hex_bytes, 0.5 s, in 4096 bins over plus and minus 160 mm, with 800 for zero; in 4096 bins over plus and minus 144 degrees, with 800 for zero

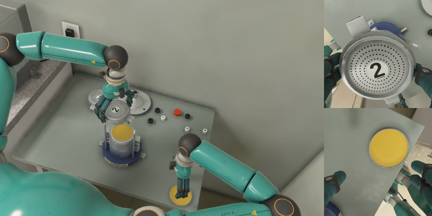R 168 916 475, 0 100 1, 18 1 -98, 97, tips 0 -57 146, 12 57 147, -12 56 147. L -74 749 644, 0 100 -1, 78 1 63, 96, tips 0 57 146, 12 -57 147, -12 -56 147. Base. Camera 999, 9 74 67, 99 -12 0

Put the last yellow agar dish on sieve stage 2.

8EC9098E78008008003BF8008008008008008008008008007658DA8A97FE8027875AF800800800800800800800800800800800800
